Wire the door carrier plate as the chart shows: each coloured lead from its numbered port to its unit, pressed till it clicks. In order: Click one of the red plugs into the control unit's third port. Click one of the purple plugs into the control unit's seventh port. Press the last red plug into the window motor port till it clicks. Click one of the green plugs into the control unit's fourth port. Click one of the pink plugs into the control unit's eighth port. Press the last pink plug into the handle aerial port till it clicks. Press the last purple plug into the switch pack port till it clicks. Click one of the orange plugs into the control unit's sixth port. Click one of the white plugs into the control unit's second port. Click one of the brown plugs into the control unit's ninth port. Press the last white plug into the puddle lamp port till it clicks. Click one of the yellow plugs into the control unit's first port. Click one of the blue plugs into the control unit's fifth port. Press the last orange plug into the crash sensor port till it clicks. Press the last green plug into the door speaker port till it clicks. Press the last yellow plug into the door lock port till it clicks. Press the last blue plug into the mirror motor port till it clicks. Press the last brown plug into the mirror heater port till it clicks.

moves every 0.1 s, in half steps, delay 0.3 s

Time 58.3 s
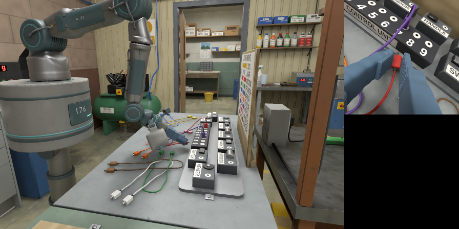C515 R513581456580558515525491404015e464447446

R532432511439432482500
R532446511439432482500
R532462511439432482500
R529474511436432483500
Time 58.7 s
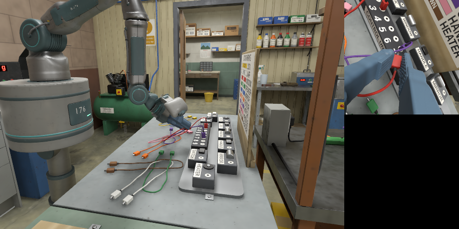C515 R519565459576559527560453435015e457431445

R529480511437432481500
R529480511437432481500
R530480510435430480500
R536478509434430479500
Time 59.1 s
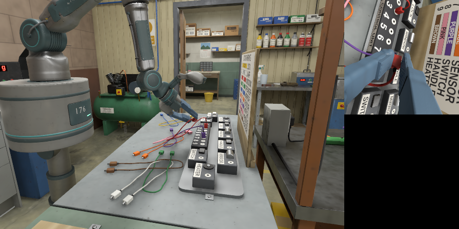C515 R525558461568565534569428499015e455425448

R546478511435430477500
R558482515433428476500
R569494518436430476500
R576512521438434477500
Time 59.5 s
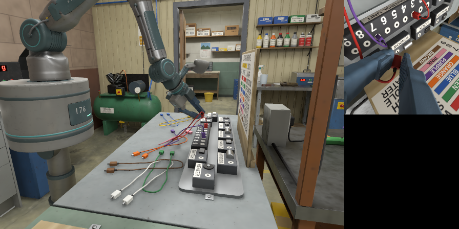C515 R533554463560572533542435564015e454422452

R573542519445444480500
R565564516455454484500
R548576513468466489500
R534570508480478493500
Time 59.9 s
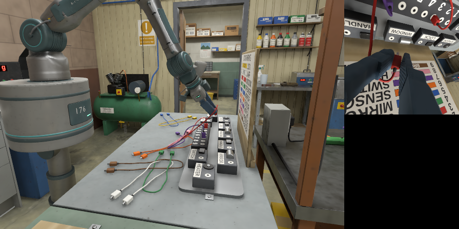C515 R548555467557577528491472596015e459429458

R519550504
R509530501498498499500
R500512500
hold
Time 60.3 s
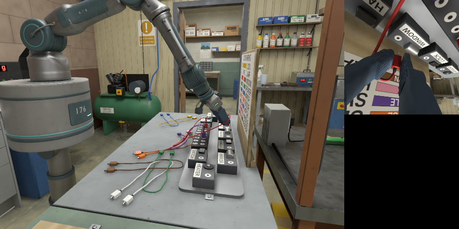C515 R559570469556579524468494595015e466444461

R494498501500502500500
hold
R497498500
hold
